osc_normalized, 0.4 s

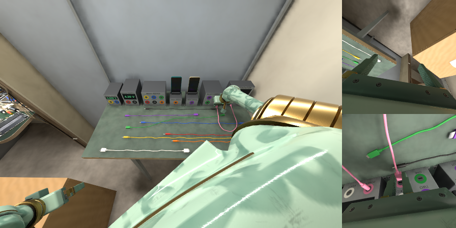R 323 -670 52, 32 -27 -91, 65 76 0, 16. L 373 239 144, 40 -9 -91, 19 98 -1, 110. Base. Head -40 51. Camera 97 -49 660, 48 -40 -78, -64 -77 0

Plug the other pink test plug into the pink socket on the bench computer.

[0.045, -0.045, 0.010, -0.008, -0.011, -0.014, 1.00, 0.000, 0.000, 0.000, 0.000, 0.000, 0.000, -1.00, 0.000, 0.000, 0.000, 0.000, 0.000]
